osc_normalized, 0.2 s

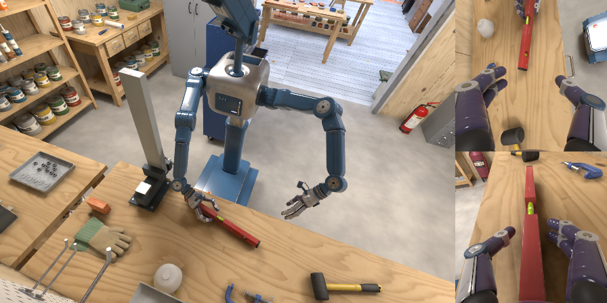R 670 120 33, 18 88 -44, 98 -21 -1, 51, tips 0 -35 146, 12 34 147, -12 34 147. L 599 450 215, 32 -56 -76, -88 11 -45, 79, tips 0 49 146, 12 -48 146, -12 -48 147. Camera 1133 288 1098, -63 -17 -75, -34 94 7

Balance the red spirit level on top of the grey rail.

[-0.001, 0.000, -0.008, 0.000, 0.000, 0.000, 0.18, 0.000, 0.000, 0.000, 0.000, 0.000, 0.000, 0.000, 0.000, 0.000, 0.000, 0.000, 0.000, 0.000, 0.000, 0.000, -0.27, 0.000, 0.000, 0.000, 0.000, 0.000, 0.000, 0.000, 0.000, 0.000]
